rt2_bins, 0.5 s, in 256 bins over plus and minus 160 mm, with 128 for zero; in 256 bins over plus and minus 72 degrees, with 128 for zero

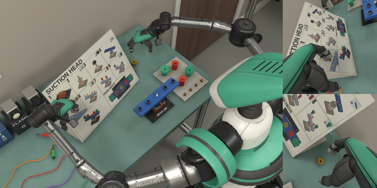R 644 -64 974, 1 -3 -100, 77 64 -1, 65, tips 15 7 124, 24 86 125, 6 86 125, -10 40 66, -22 40 59. L 521 418 1052, 1 0 -100, -51 86 0, 65, tips 15 -7 125, 24 -87 126, 7 -87 125, -10 -41 66, -21 -39 59. Base. Camera -102 610 2099, 41 -37 -83, -68 -74 -1

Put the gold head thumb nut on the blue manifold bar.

0 157 135 83 131 130 141 83 128 128 128 128 128 128 128 128 128 128 128 128 128 128 128 128 128 128 128 128 128 82 128 128 128 128 128 128 128 128 128 128 128 128 128 128 128 128 128 128
